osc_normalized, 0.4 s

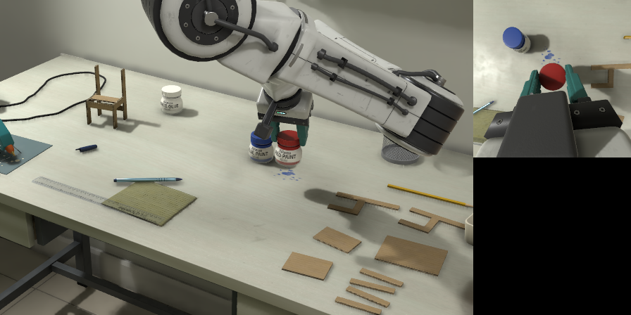R 607 453 116, 27 43 -86, 85 -53 0, 45. Camera 152 -842 783, 23 85 -47, 97 -25 2

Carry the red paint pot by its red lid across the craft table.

[-0.282, -0.214, -0.202, 0.002, 0.007, 0.088, 0.25]
